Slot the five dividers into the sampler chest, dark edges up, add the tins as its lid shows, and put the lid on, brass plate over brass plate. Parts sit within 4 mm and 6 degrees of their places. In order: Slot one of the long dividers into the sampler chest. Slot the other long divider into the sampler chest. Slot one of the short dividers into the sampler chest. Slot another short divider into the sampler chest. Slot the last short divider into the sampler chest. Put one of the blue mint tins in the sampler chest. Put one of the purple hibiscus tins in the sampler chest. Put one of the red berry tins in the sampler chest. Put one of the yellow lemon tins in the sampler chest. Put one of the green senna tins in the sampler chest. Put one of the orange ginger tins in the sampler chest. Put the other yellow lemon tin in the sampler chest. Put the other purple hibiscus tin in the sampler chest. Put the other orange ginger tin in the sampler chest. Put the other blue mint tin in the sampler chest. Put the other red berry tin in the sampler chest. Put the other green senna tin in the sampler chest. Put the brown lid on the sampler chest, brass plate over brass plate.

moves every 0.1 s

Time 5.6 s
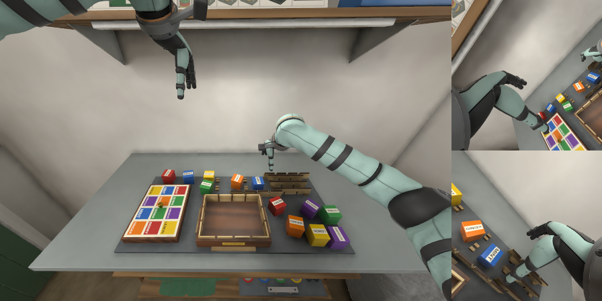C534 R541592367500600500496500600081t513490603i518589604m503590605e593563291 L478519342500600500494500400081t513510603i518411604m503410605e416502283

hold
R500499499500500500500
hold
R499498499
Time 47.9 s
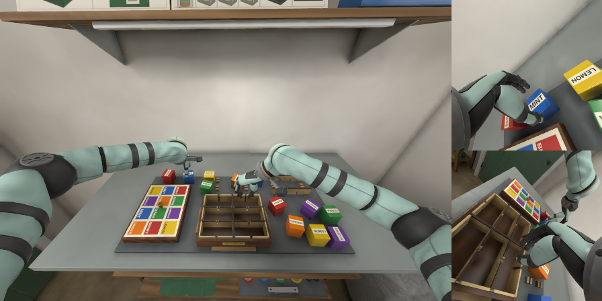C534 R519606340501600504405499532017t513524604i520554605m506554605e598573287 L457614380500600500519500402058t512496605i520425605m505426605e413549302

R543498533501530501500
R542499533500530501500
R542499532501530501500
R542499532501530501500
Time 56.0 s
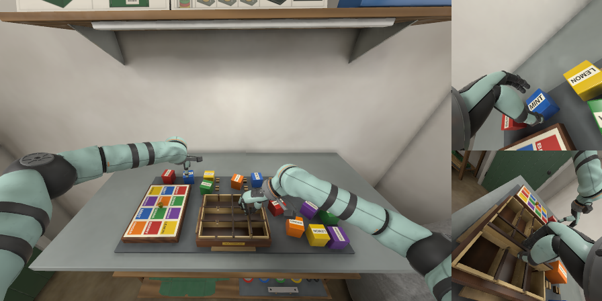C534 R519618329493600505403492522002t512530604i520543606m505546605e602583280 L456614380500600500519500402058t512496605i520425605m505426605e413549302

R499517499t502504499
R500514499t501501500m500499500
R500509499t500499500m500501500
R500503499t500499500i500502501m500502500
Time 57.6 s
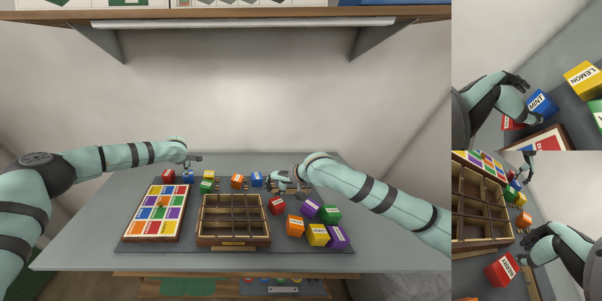C534 R546609345496600504441495581017t513524604i520554606m505554605e613574273 L456613380500600500519500402058t512496605i520425605m505426605e413549302

R546500527499535499500
R545506527500534499500
R542512525500533499500
R533516520500526499500
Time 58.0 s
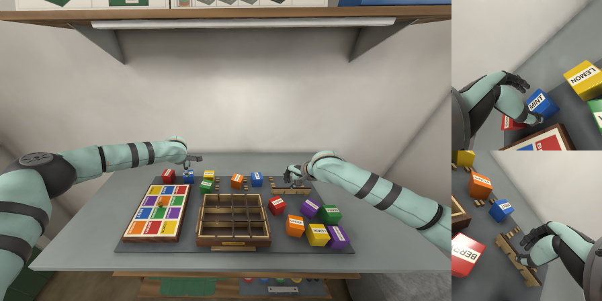C534 R566612357498600504488496599017t513524604i520554606m505554605e615572272 L456613380500600500519500402058t512496605i520425605m505426605e413549302

R523517513501518499500
R512512506501511499500
R504505502
hold
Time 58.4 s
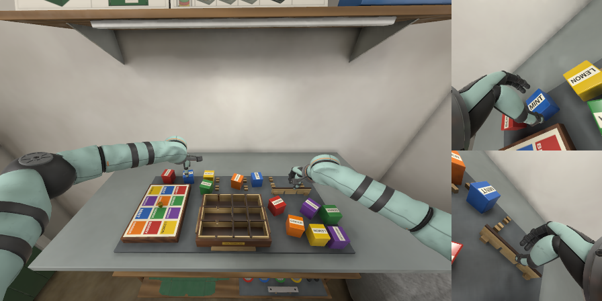C534 R571617360500600505501495600017t513524604i520554606m505554605e613575273 L456613380500600500519500402058t512496605i520425605m505426605e413549302

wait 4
R499498499
hold
hold
R499501498
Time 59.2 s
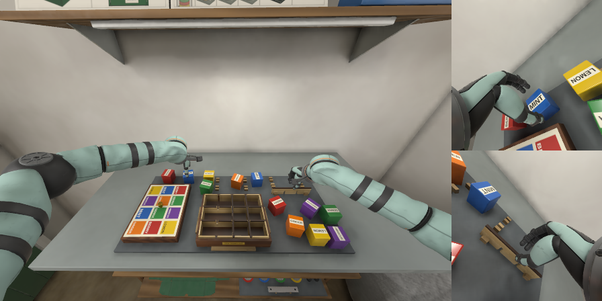C534 R570617360500600505501495600017t513524604i520554606m505554605e613575273 L456613380500600500519500402058t512496605i520425605m505426605e413549302

R498505498t500503500i500497500m500497500
R498510499500501499500t500505500i500494500m500495500
R499514499
R500512498500500500500t500505500i500494500m500495500
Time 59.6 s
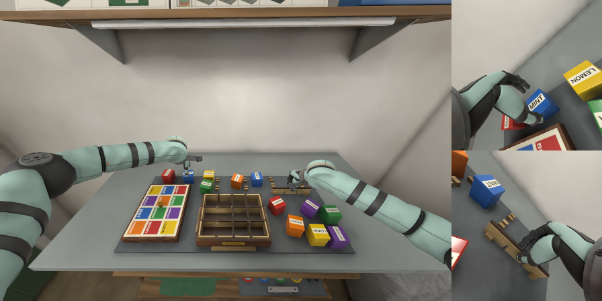C534 R570623360501600504501496600008t513528604i520549606m505550605e612578273 L456613380500600500519500402058t512496605i520425605m505426605e413549302

R500508498t500504500i500494500m500495500
R500503499t500504500i500494500m500495500
Rt500505500i500495500m500495500
Rt500503499i499497499m500499499
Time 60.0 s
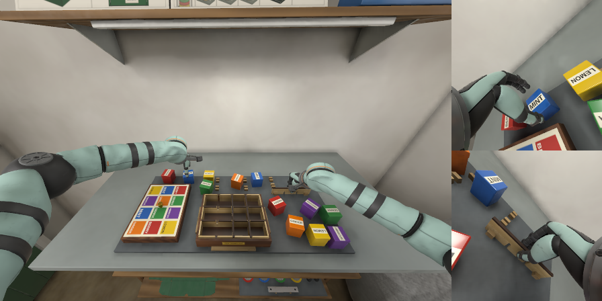C534 R570624360500600505501495600002t513531605i521545606m505546606e612579273 L456613380500600500519500402058t512496605i520425605m505426605e413549302

Rt500506498i499496498m500498498
Ri499497498
Rt501506498
Ri500499499
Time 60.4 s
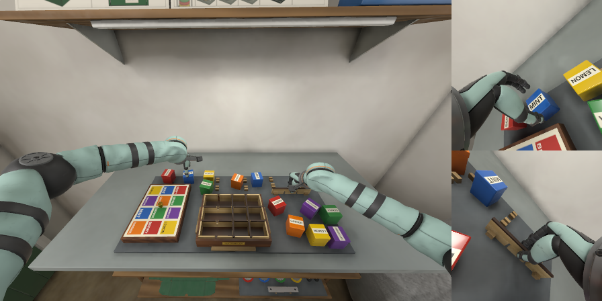C534 R570624360500600504501496600001t513530605i520544606m505545605e612579272 L456613380500600500519500402058t512496605i520425605m505426605e413549302

hold
hold
R500497499
R500492499
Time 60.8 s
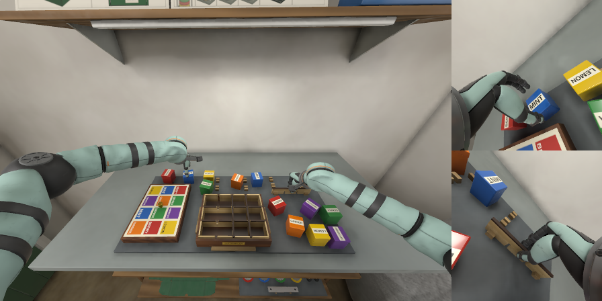C534 R570624360500600504501496600002t513530605i520544606m505545605e612579272 L456613380500600500519500402058t512496605i520425605m505426605e413549302

R499484498
R495473497500498500500i499499499m500499500
R490466495500495500500
R477470490500487500500
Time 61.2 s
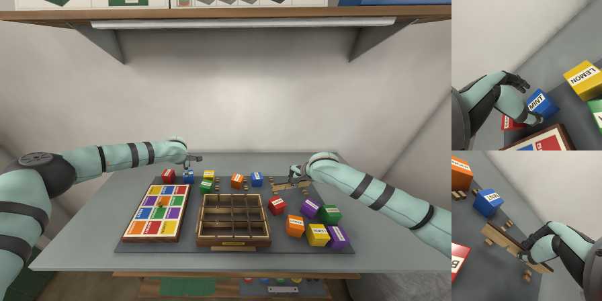C534 R567613358500600505495495600002t512530605i519543606m505546605e613574273 L456613380500600500519500402058t512496605i520425605m505426605e413549302

R464480485499479500500
R456489482499474500500
R451496480499471500500
R449498479500470500500
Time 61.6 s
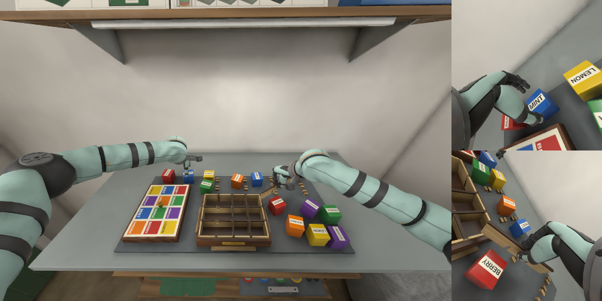C534 R547609351500600504456497590002t512530605i519543606m505546605e611573276 L456613380500600500519500402058t512496605i520425605m505426605e413549302

R448498479500470501500
R449499479499470501500
R449499478499470500500
R449498479500470501500
